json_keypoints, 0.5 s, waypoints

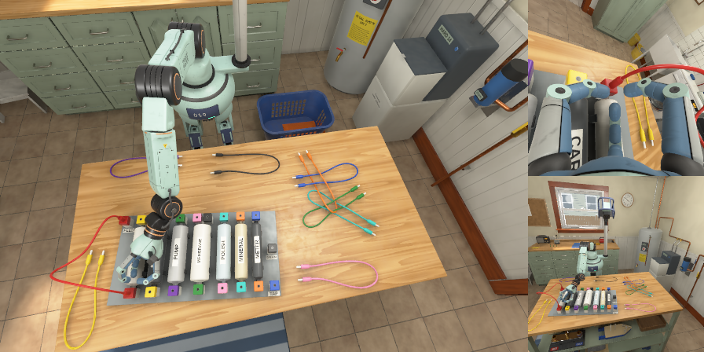R 776 -266 97, 74 -55 -39, -52 -84 19, 24, tips 0 -19 133, 19 9 133, -19 9 133. Base. Camera 894 81 937, -42 13 -90, 20 98 4
{"arm": {"points": [686.7, -200.5, 144.2, 787.1, -247.3, 93.0, 764.2, -284.5, 101.4], "thumb": [0.0, -18.5, 132.9], "index": [18.8, 9.5, 132.7], "middle": [-19.1, 8.9, 133.0]}, "base": [0.0, 0.0, 0.000]}

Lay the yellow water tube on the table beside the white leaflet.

{"arm": {"points": [573.4, -49.6, 195.8, 672.5, -98.5, 144.9, 651.5, -132.2, 152.5], "thumb": [0.0, -17.8, 132.9], "index": [15.8, 9.3, 132.7], "middle": [-16.1, 8.7, 132.6]}}
